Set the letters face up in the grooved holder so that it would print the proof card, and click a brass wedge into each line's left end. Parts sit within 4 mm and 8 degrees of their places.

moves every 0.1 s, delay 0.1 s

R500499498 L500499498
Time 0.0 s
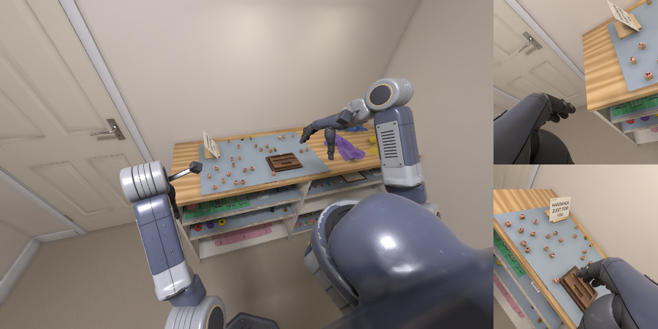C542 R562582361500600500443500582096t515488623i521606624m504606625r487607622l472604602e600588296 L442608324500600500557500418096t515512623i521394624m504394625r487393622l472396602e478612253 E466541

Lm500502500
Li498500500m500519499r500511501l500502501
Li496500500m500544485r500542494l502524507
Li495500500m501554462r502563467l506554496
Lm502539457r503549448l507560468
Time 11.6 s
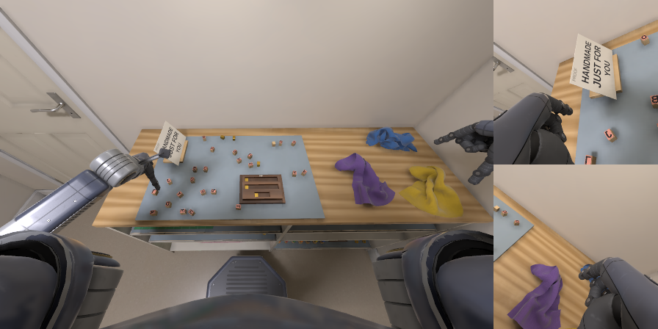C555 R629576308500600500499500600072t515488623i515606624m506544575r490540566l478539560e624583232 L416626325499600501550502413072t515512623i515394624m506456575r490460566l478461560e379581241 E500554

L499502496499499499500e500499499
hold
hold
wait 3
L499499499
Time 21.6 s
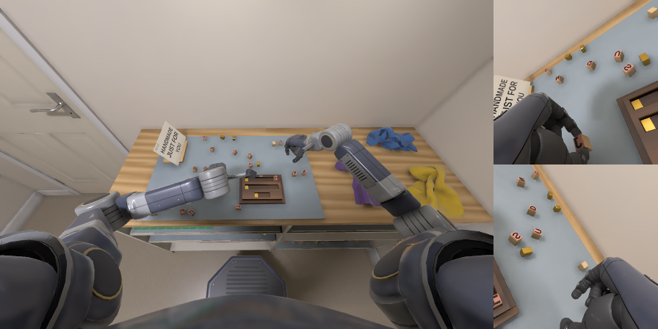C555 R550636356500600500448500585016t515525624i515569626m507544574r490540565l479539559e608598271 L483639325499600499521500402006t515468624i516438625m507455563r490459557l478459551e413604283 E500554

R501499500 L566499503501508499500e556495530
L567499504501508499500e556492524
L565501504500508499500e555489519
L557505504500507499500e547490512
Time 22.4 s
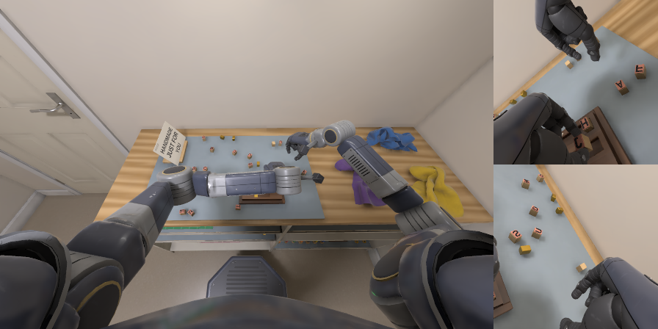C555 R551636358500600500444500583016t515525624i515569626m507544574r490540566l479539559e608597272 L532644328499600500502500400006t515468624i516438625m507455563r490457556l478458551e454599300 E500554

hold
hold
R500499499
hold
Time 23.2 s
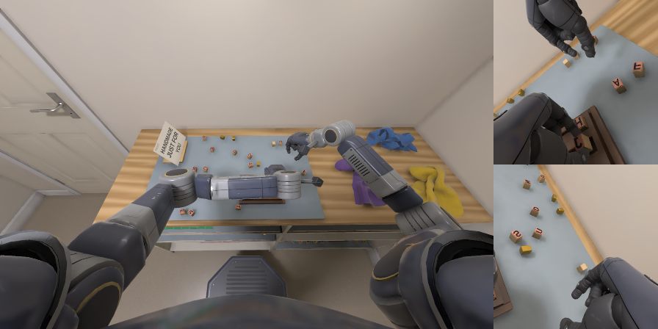C555 R552636358500600500443500582016t515525624i515569626m507544574r490540566l479539559e608597272 L533647328499600502504502400006t515468624i516438625m507455563r490457556l478458551e455600299 E500554

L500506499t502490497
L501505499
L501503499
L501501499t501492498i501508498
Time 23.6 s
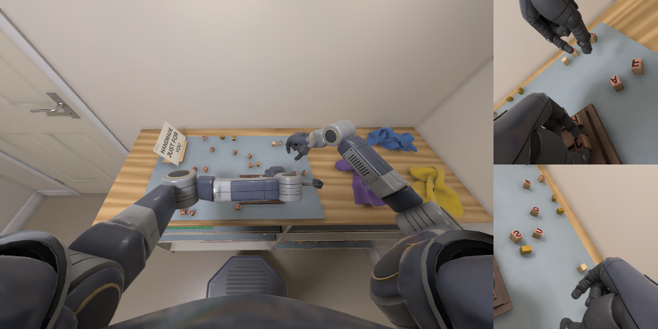C555 R551636358500600500443500582016t515525624i515569626m507544574r490540566l479539559e608597272 L533650328498600502505503400006t516468624i516438625m507455563r490457556l478458551e456601298 E500554

L500501499t500497499i500503499
R499500500 L499501499t500501500i500499500
R498501509 Lt500502500i500498500
R497503520500502500500 L499499499t500503500i500498500
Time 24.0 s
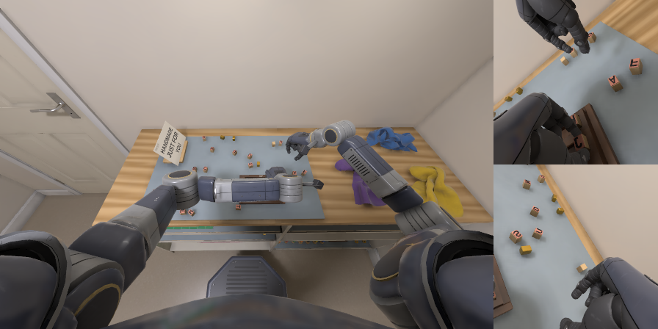C555 R551636358500600500443500582016t515525624i515569626m507544574r490540566l479539559e608597272 L534650328499600503505503400007t515468624i515437625m507455563r490457556l478458551e456601298 E500554

R497505530500513500500 L499494499
R496506537500525500500 L498489499t500504500i500497500
R495506543501534500500 L496484499i500497500m500501504r500501502l500501503
R495507547501538499500e468493537 L490481499500501500500t500503500m500500506r500502506
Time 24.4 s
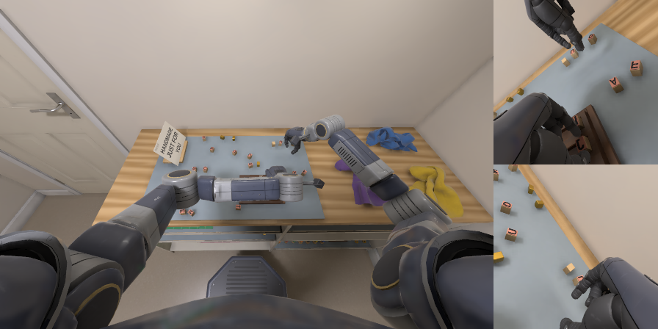C555 R550639371500600499460501592016t515525624i515569626m507544574r490540566l479539559e602596281 L533648328499600502505502400012t515472624i515434625m507455563r490457556l478458551e456601298 E500554

R495508543501536499500e465490537 L473485499495504500500m500500506r500501504l501503504e472497504
R495509536501531500500e465491531 L455491498489508500500m500500503r500503504l501501504e452501499
R496510524501523500500 L441496498486511501500m500500502r500502504l500501504e440504491
R498509513501515499500 L434499497485513502500m500500502e436503483
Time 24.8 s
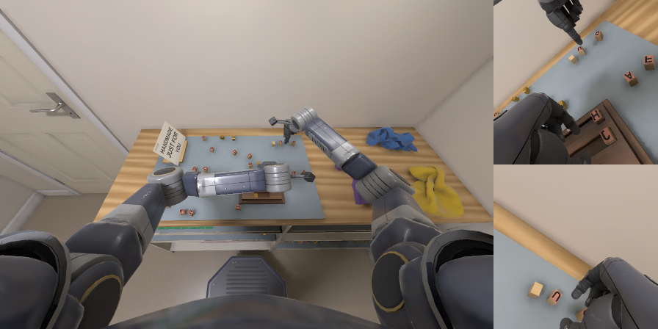C555 R548643389499600499511501599016t515525624i515569626m507544574r490540566l479539559e587592296 L522642328499600495498495400016t515475624i516432625m507456569r490459561l479461556e444600299 E500554

R500504505501508499500 L432499496487514502500l500500502e437500477
L432499495489514502500m500500502r500500502e441498472
L432500495493514502500m500500502r500499501e444496466
L432500496497514501500r500499501e446494459
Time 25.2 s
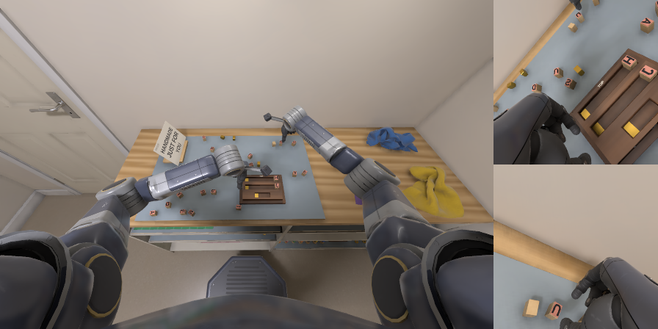C555 R549645393500600500525500597016t515525624i515569626m507544574r490540566l479539559e583591299 L493641325493597476478475406016t515475624i516432625m507456571r490461565l478461559e417601288 E500554

L431499495501514499500m500500502e449493448
L431499494505514498500e454492439
R500499499 L432499494508513496500e462491431
L434500494509513495500e471490427
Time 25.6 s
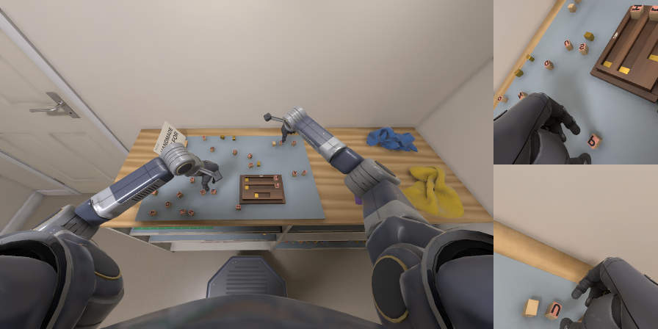C555 R549645393500600500525500597016t515525624i515569626m507544574r490540566l479539559e583591299 L463641323489597479458477412016t515475624i516432625m507456574r490460566l478461559e394598265 E500554

L440501494510512494500e483490433
L448504494510510494500
L463508496507508495500
L478510498505505496500
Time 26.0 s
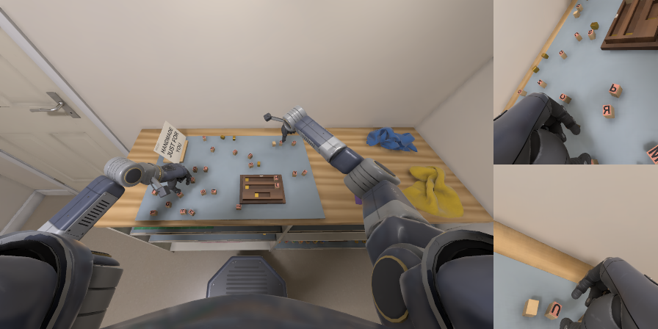C555 R549645394500600500525500597016t515525624i515569626m507544574r490540566l479539559e583591300 L437642322497600495441494419016t515475624i516432625m507456574r490460566l478461559e386594235 E500554

L490507499503503498500
L497502499
hold
hold
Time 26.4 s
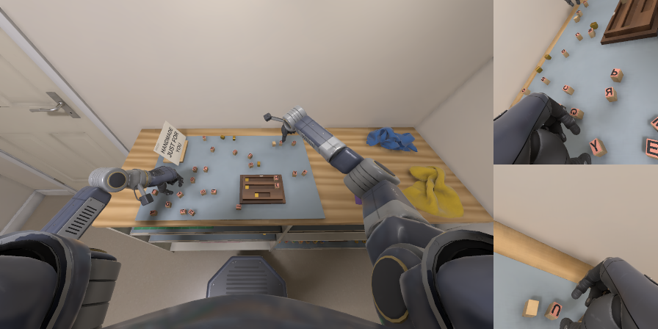C555 R549645394500600500525500597016t515525624i515569626m507544574r490540566l479539559e583591300 L430645321500600500437500422016t515475624i516432625m507456574r490460566l478461559e387595229 E500554

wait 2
L502500498
hold
L501499499
hold
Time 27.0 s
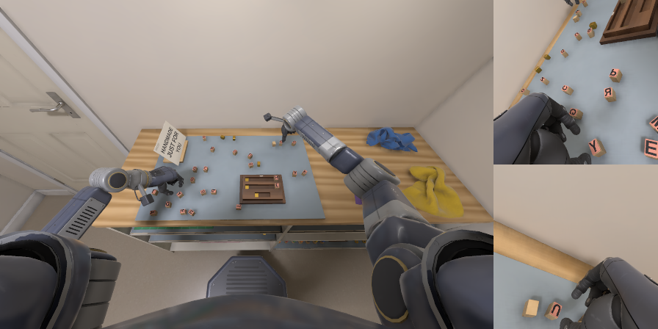C555 R549645394500600500525500597016t515525624i515569626m507544574r490540566l479539559e583591300 L431645321500600500437500422016t515475624i516432625m507456574r490460566l478461559e387595229 E500554

hold
L503510497
L505519494
L504518495
L502512498500499501500t500497500i500504500
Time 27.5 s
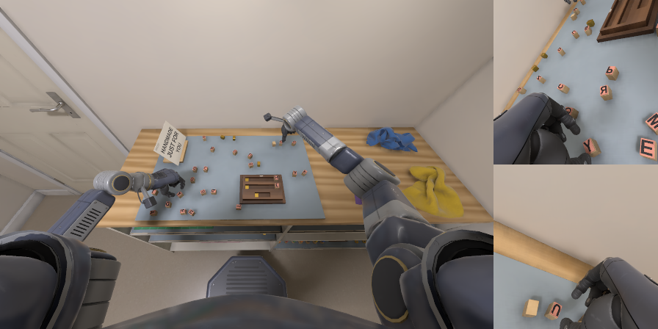C555 R549645394500600500525500597016t515525624i515569626m507544574r490540566l479539559e583591300 L432650320500600500437500422016t515475624i516432625m507456574r490460566l478461559e389597228 E500554

L501507499
L500503499500500500500t500497500i500505500
L500501499t500497501i500505500
Li500505500
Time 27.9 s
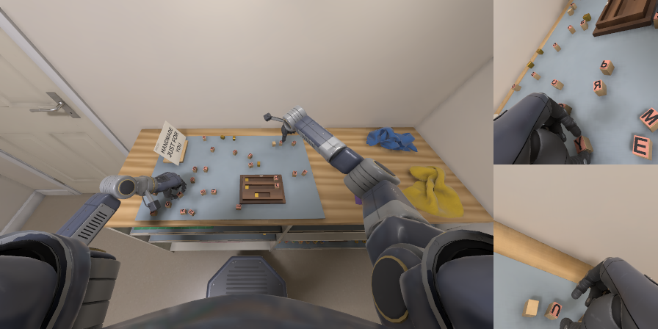C555 R549645394500600500525500597016t515525624i515569626m507544574r490540566l479539559e583591300 L432654320499600500438500422011t515472624i516436625m507456574r490460566l478461559e390599228 E500554

L501500499t499496500i500505500
L501498499t500497499i500503499
L501490499t501493498i501507498m500501498r500500499l501500499
L502479499500499500500t501489497i502511496m500500497r500500497l501500497
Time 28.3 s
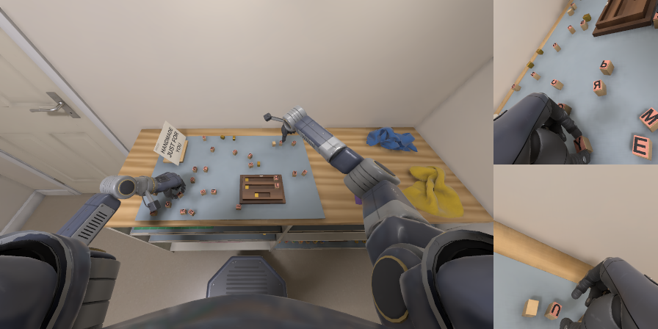C555 R549645394500600500525500597016t515525624i515569626m507544574r490540566l479539559e583591300 L432654320500600500438500422008t515471625i515439626m507456574r490460566l478461559e390599228 E500554

L511469499500496500500m500500497e493491506
L523466499500492500500t501488496i502512496m500500497r500500497l501500497
L543476498500489500500m500500497r500500497
L561488498500487500500m500500497l500500498
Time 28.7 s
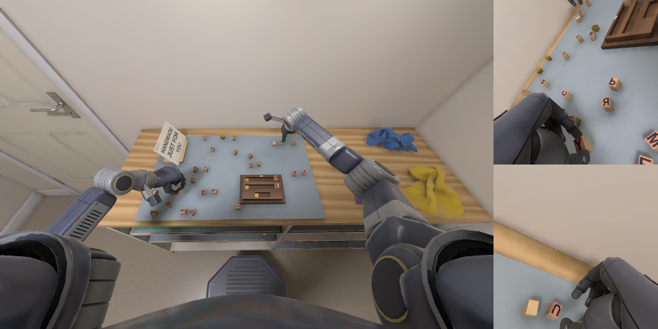C555 R549645394500600500525500597016t515525624i515569626m507544574r490540566l479539559e583591300 L436644320500600500441500419007t515470624i516440625m507456571r491460563l479461556e388596230 E500554

L567495498500486500500t501488497m500500497r499500497l500500498
L568499498500486500500
L566499499501486500500m500500497r500499497l500499498
L564498500501486500500e559537538
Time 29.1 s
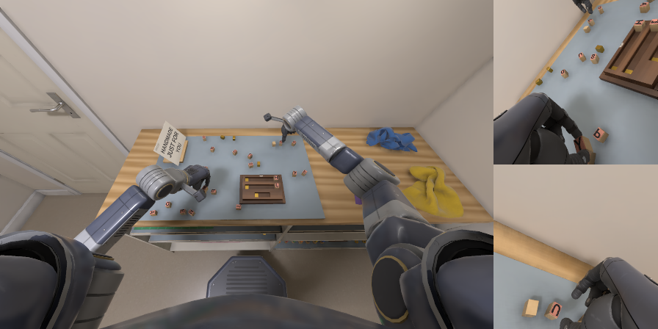C555 R549645394500600500525500597016t515525624i515569626m507544574r490540566l479539559e583591300 L465639320500600499460499408007t515470624i516440625m507456567r490460559l479461554e399610245 E500554

L557500499500488500500m500500497e562532527
L549501497500490500500r499499499l500499499e550518525
L545501497501491500500e537505531
L545500498501491500500e534497537
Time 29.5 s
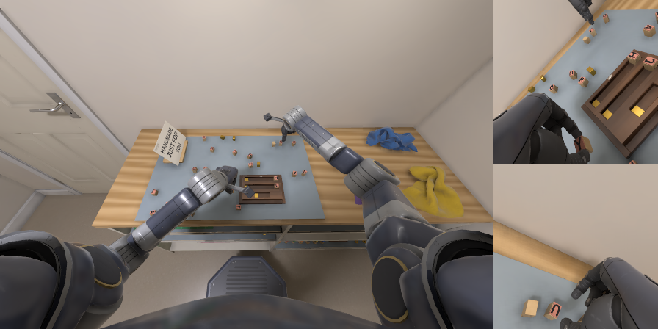C555 R548645394500600500525500597016t515525624i515569626m507544574r490540566l479539559e582591300 L490639320500600499478499402007t515470624i516440625m507456564r490459557l479459552e423622259 E500554

L546500498500491500500m500499499r500499499l500499499e535492540
L548501498500491500500e538489538
L548504497501491499500e540489531
L544508497501492499500
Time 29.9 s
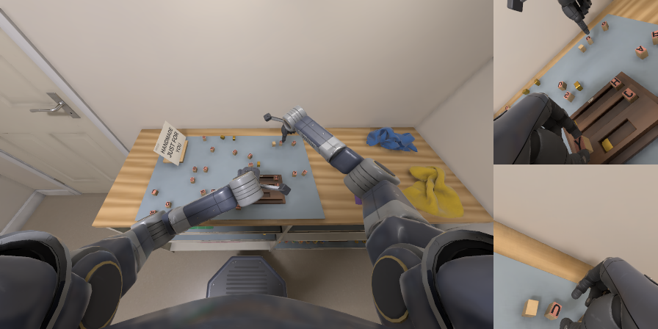C555 R549645394500600500525500597016t515525624i515569626m507544574r490540566l479539559e583591299 L510640320499600499493499400007t515470624i516440625m507455563r490458556l478458551e439619276 E500554

L526514497501495500500
L509516498
L500511498500500499500
hold
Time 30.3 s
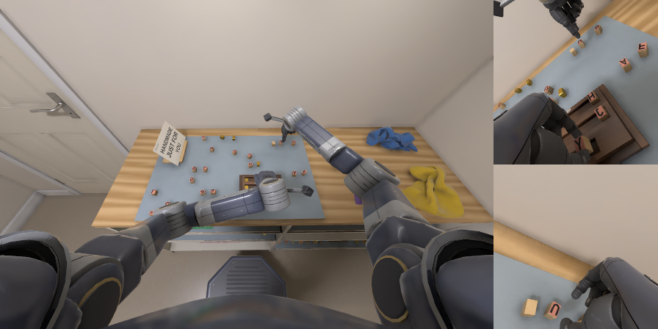C555 R548645394500600500525500597016t515525624i515569626m507544574r490540566l479539559e582591299 L523645319499600500501500400007t515470624i516440625m507455563r490458556l478458551e449617281 E500554

L499500499
hold
hold
hold
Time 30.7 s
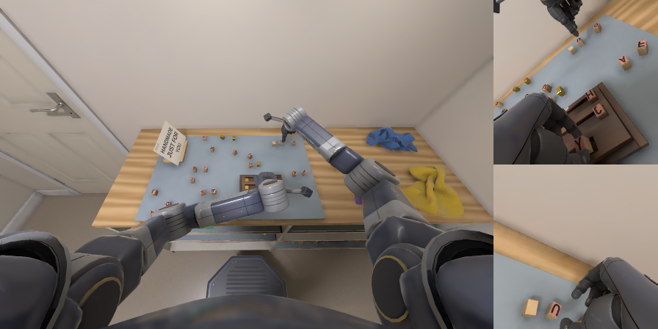C555 R549645394500600500525500597016t515525624i515569626m507544574r490540566l479539559e583591300 L523646319500600500501500400007t515470624i516440625m507455563r490458556l478458551e449618280 E500554

hold
L498499499
hold
hold
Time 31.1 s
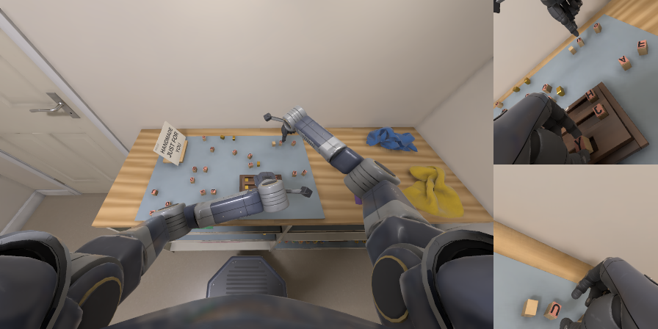C555 R549645394500600500525500597016t515525624i515569626m507544574r490540566l479539559e583591300 L522646319500600500501500400007t515470624i516440625m507455563r490458556l478458551e449618280 E500554

hold
R495510500501499500500 L500502499501499500500
R491519501 L501503499502499501500
R493518500500499500500 L501504499
R497512499t500503500i500495500 L500505500
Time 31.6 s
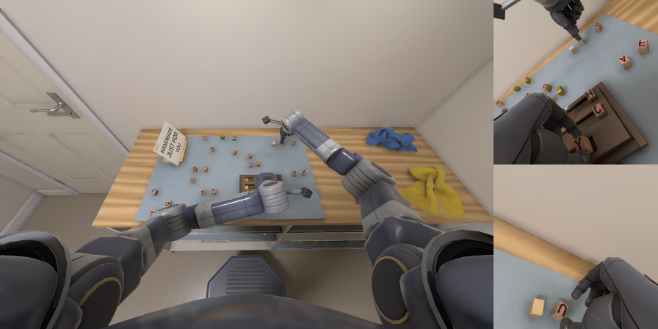C555 R547650394500600500524500597016t515525624i515569626m507544574r490540566l479539559e580593300 L523647319499600501502501400007t515470624i516440625m507455563r490458556l478458551e449618280 E500554

R499507498t500504500i500494500 L500506499
R499502498t500504500i501494500 L501505499
R500500499t500504500i501494500 L501503499
Rt500503500i501494500 L501502499t502491498i501508498r500499500
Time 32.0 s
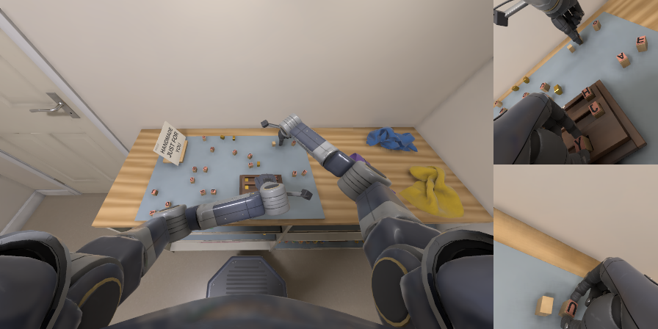C555 R546654394500600500524500597010t515528624i515564626m507544574r490540566l479539559e579594299 L523649319499600502502502400007t515470624i516440625m507455563r490458556l478458551e449619279 E500554

Rt500499500i500498499 Lt500497499i500503499
R499498499t500504499i500495498m500500499 L500501499t500501500i500499500r500501500
R499490499t501509497i501492497m500500497r500500497l500500498 Lt500502500i500498500r500501500
R499480499500498500500t501512497i502490497 L499499499t500503500i500497500
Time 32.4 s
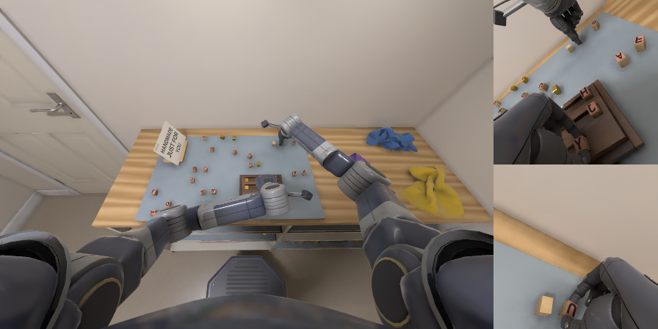C555 R546654394500600500524500597009t515528624i516561626m507544574r490540566l479539559e579594299 L524650319499600502502502400008t515470624i515439625m507455563r490457556l478458551e449619279 E500554

R500475497500489500500m500500497r500500497l501500497 L499494499i500497500
R499475494500478500500i501489497m500500497r500500497 L499489499t500503500i500496500m500500501
R497478487500469500500m500500497l501501497e523495491 L499484500t500501500m500500502r500502503l500501501
R494483479500464500500m500500497r500500497e524497488 L498482504500501500500i499497500m500502507r500501506l501502505
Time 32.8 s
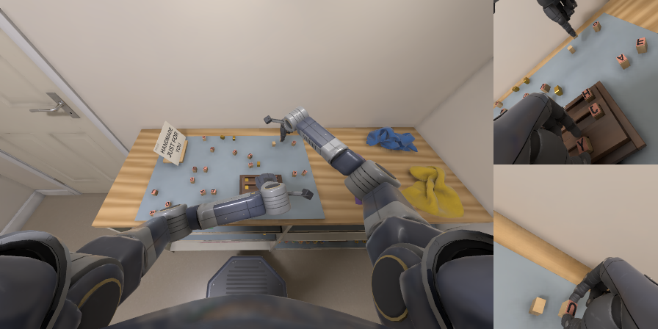C555 R546644393500600500507500600007t516530624i516560625m507544570r490540562l479539556e584592298 L524648319499600502502502400014t515474624i516435625m507455563r490458556l478458551e450618280 E500554

R493489474500462500500e521500487 L494486514500509500500m499502508r500501505l500502504e489493509
R492494472500462500500m500500497r500501497l500500498 L488491525500518500500i500499500m499501507l501501506e476494507
R491497472500462500500 L484495533499526500500m499500505r500500502e468494504
R490498471500461500500m500500497l500501498 L483497536499532500500m500500502r500500502l501501504e466492504
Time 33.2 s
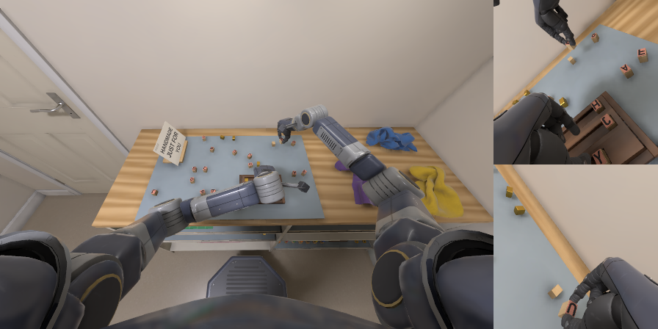C555 R543639383500600500452500588007t516530624i516560626m507544567r491541559l479540553e594592292 L521642326499600502488501401015t515474624i515432625m506457571r490460562l478460556e444616283 E500554

R491499470499461500500m500500497r499501498l500501499 L482499537500534500500m500499502r500500502l500500502e467488507
R491500470499461500500 L482500538500534500500r500500502l500500501
R492500471499462501500 L483500538499534499500r500500502
R492500471500462500500m500501499r500501499l500501499 L483501537499533499500r500500502
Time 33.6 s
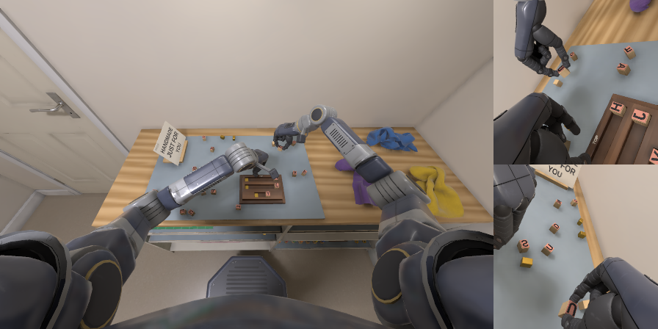C555 R540638371501600501411500546007t516530624i516560626m507544563r490542556l479541552e596592291 L514642342498600501442500419015t515474624i515432625m506457574r490460564l479461559e431610286 E500554

R492500470506463499500 L485503533500529499500
R493500471513465500500e505505492 L488505527500524499500
R494500471517467502500 L493506516500518499500
R495500471518467504500 L496506508501512499500
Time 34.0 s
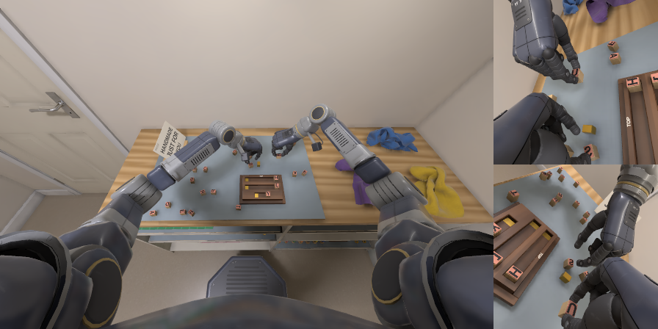C555 R537639358498599511400499492008t516530624i516560626m507545562r490543556l478542551e596594289 L507643357499600500412499452015t515474624i515432625m506456574r490460566l479461559e428601294 E500554

R496501472517467506500 L498505503501507500500
R496501473515467507500e504508488
R494500473509465505500e500499502
R493500474502463501500e493490516
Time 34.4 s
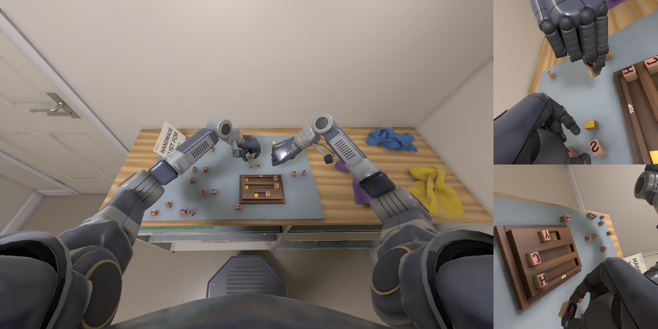C555 R534639347479592532417500444008t516530624i516560626m507545562r490543556l478542551e599599282 L506645360500600500407500463015t515474624i515432625m506456574r490460566l479461559e429600296 E500554

R493500476496464496500e486483528 L499499499
R492500478493466490500e480478534
R491501480492470482500e473475538
R490502481493473477500e467471539
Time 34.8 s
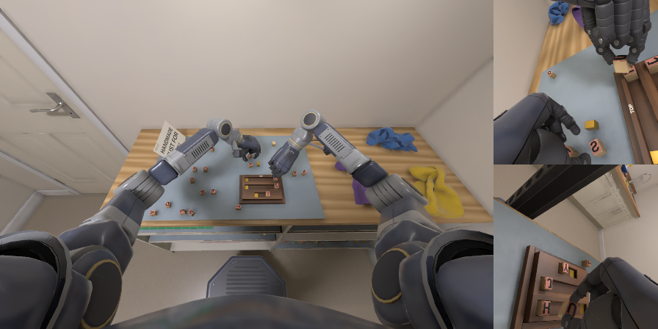C555 R531639336470594514458500409008t516530624i516560626m507545562r490543556l478542551e594593291 L506646360500600500407500462015t515474624i515432625m506456574r490460566l479461559e429600295 E500554

R491504483495475479500e469469533
R493507486498478485500e473473525
R497512492499486492500e481488513
R500515496500495497500e489500505
